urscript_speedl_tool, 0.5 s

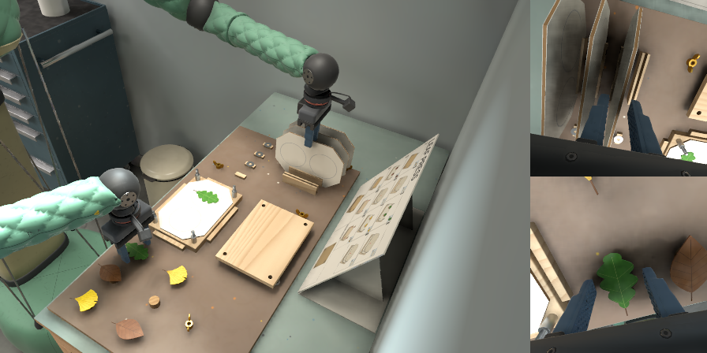R -289 851 629, 0 100 0, -57 0 -82, 56. L 150 724 916, 0 100 -1, -50 -1 -87, 24. Base. Camera 888, 2 69 73, 100 -3 0

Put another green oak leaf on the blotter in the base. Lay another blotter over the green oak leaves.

speedl(in_tool([-0.001, -0.001, 0.000, 0.00, -0.01, 0.00]), a=5) # right
rq_move(163) # right
speedl(in_tool([0.000, 0.000, 0.000, 0.00, 0.00, 0.00]), a=5) # left
rq_move(255) # left
set_base([0.000, 0.000, 0.000])
